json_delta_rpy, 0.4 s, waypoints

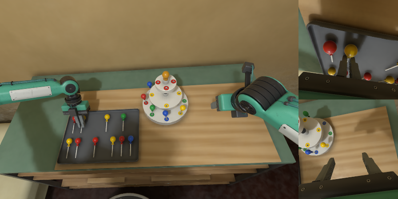R 612 -276 243, 41 14 -90, 33 -94 0, 70. L 463 318 28, -45 -16 -88, 34 -94 0, 7. Base. Camera 246 -153 763, 51 22 -83, 31 -95 -7

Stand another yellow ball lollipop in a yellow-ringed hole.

{"right": {"rotation": {"roll": 0.0, "pitch": 0.4, "yaw": 0.0}}, "left": {"position": {"x": 1.4, "y": -1.8, "z": 15.2}, "rotation": {"roll": 0.5, "pitch": -0.3, "yaw": 0.0}, "grip": 0.00}, "base": {"forward": 0.1, "left": 0.1, "turn_left": 0.0}}
